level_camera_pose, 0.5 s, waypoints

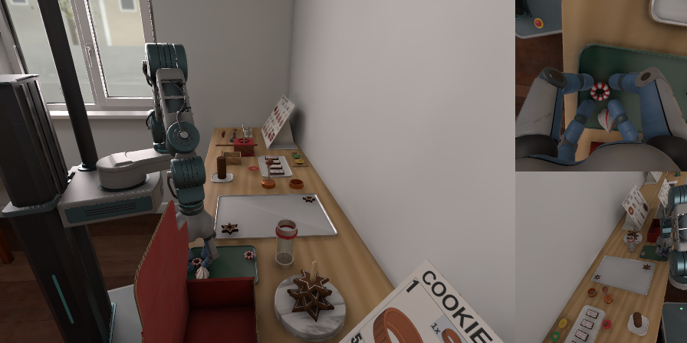R -156 518 553, 0 100 0, 84 0 -54, 36, tips 0 -28 157, 28 0 158, 0 28 157, -27 0 157. Base. Camera 540, 1 42 91, 100 -2 0
R461630388500600500584500446036t500500500i500500500m500500500r500500500 B500500500

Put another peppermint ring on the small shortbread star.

R460630388500600500584500446028t500505500i496500500m500496500r504500500
